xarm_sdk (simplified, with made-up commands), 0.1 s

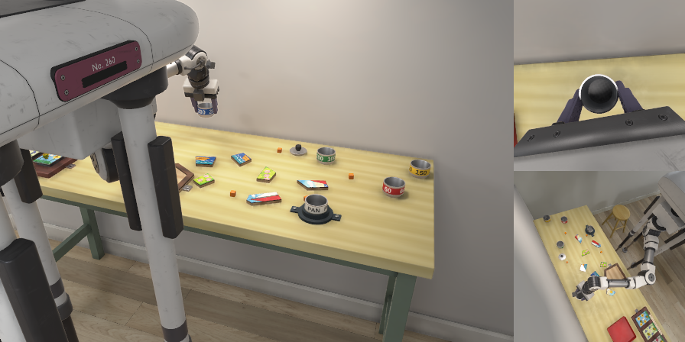R 900 159 115, 38 8 -92, 18 -98 -1, 58. Base. Camera -368 -522 663, 81 31 -49, 35 -94 -1
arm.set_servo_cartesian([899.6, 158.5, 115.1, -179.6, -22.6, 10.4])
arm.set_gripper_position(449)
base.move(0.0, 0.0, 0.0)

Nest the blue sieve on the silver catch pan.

arm.set_servo_cartesian([863.7, 116.1, 122.0, -179.7, -20.8, 5.9])
arm.set_gripper_position(371)
